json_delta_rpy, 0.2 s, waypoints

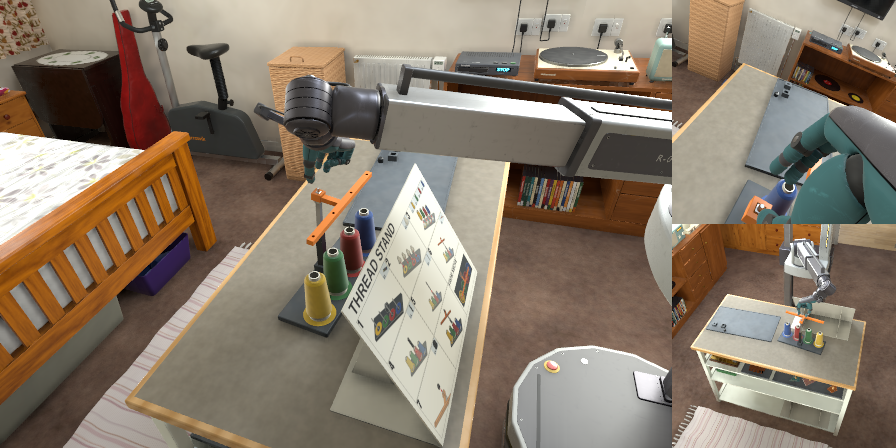R 780 191 290, 30 -8 -95, -13 -99 5, 31, tips 15 24 122, 24 70 123, 6 71 123, -9 31 78, -18 32 70. Base. Camera 456 865 703, 32 -74 -59, -93 -35 -8

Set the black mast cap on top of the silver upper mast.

{"arm": {"position": {"x": -0.4, "y": 0.3, "z": 0.1}, "rotation": {"roll": -0.1, "pitch": 0.0, "yaw": 0.0}, "grip": 0.34, "thumb": {"thumb_x": 0.1, "thumb_y": 0.4, "thumb_z": 0.0}, "index": {"index_x": 0.0, "index_y": -0.1, "index_z": 0.0}, "middle": {"middle_x": 0.0, "middle_y": -0.1, "middle_z": 0.0}, "ring": {"ring_x": 0.0, "ring_y": -0.1, "ring_z": -0.5}, "little": {"little_x": 0.2, "little_y": 0.2, "little_z": 0.7}}, "base": {"forward": 3.2, "left": -18.4, "turn_left": 0.0}}
